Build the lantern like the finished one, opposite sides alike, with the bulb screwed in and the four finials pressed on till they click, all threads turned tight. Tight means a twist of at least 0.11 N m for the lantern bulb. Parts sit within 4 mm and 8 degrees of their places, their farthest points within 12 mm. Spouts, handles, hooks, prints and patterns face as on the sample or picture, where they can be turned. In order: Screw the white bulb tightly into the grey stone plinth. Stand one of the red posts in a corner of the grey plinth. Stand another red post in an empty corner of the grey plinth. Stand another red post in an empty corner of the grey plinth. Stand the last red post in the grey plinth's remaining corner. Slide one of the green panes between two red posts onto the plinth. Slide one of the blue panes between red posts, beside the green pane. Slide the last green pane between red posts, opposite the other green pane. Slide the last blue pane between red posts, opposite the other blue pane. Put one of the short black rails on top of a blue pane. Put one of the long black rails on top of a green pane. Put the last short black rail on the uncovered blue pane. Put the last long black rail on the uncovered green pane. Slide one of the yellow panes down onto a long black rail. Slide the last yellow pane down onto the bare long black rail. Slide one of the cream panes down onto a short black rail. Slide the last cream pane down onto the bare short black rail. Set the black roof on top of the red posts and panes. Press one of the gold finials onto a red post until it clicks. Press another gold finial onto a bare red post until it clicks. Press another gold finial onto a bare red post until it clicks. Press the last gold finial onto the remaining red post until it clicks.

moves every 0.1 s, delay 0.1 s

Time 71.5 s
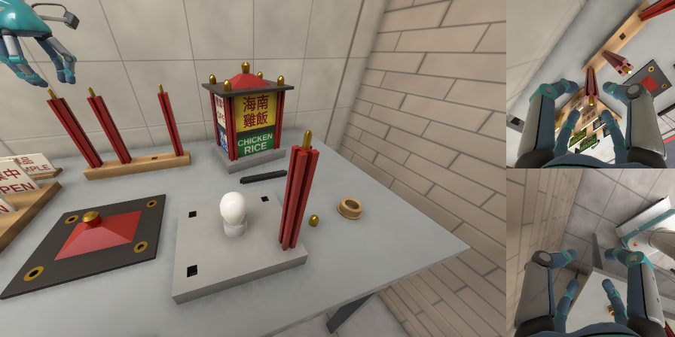C535 R621545276500600501400500507055t500466623i534500623m500534623r466500623e641456216 L386514355500600500596500527050t500531623i532500623m500468623r468500623e370452285 E515535

hold
hold
hold
L499497496
L498496492500499499500
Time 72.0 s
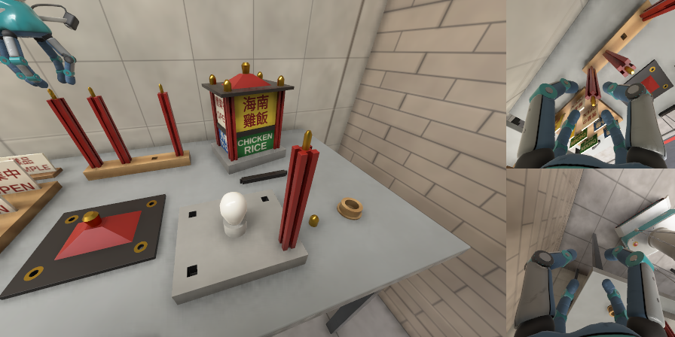C535 R621545276500600501400500507055t500466623i534500623m500534623r466500623e641456216 L386514355499600500596500527050t500531623i532500623m500468623r468500623e370452284 E515535

L497496489
L497499489
L498499493
hold
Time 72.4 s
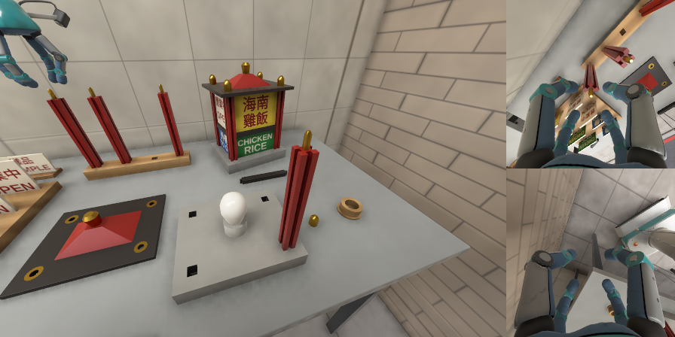C535 R621545276500600501400500507055t500466623i534500623m500534623r466500623e641456216 L385513351500600500596500528050t500531623i532500623m500468623r468500623e368451281 E515535

hold
L500506500t500496500i497500500m500503500r503500500
L500513500t500495500i496500500m500504500r504500500
L500519500t500495500
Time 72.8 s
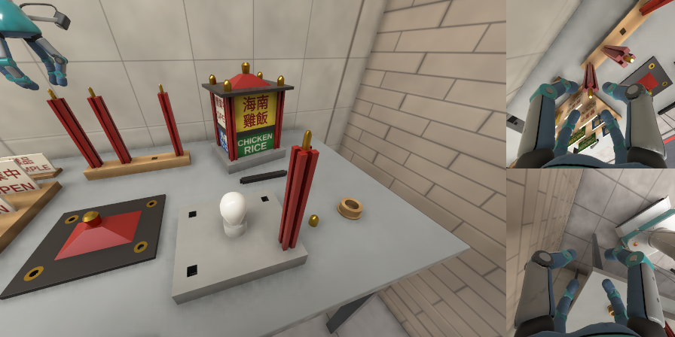C535 R621545276500600501400500507055t500466623i534500623m500534623r466500623e641456216 L385516351500600500596500528045t500529623i530500623m500470623r470500623e368452281 E515535

L500521500t500496500i496500500m500504500r504500500
L500519499i496500500m500504500r504500500
L500514499t500493497i491500497m500509497r509500497
L500508499t500499500i498500500m500502500r502500500
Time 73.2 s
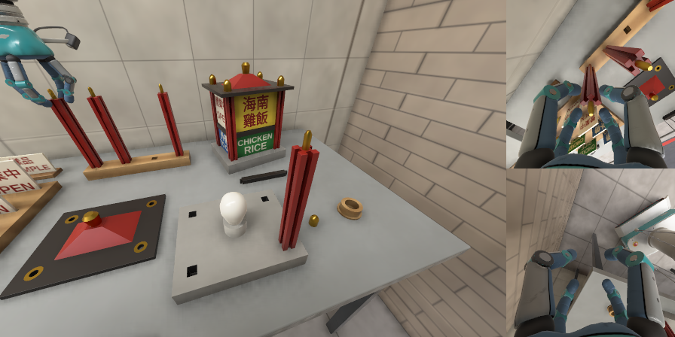C535 R621545276500600501400500507055t500466623i534500623m500534623r466500623e641456216 L385525351500600500596500528035t500524623i525500622m500475622r475500622e368455283 E515535

Lt500494499i492500498m500508498r508500498
Lt500503501i503500501m500497501r497500501
Lt500499501i499500501m500501501r501500501
Lt500497501i499500502m500501502r501500502
Lt500496501
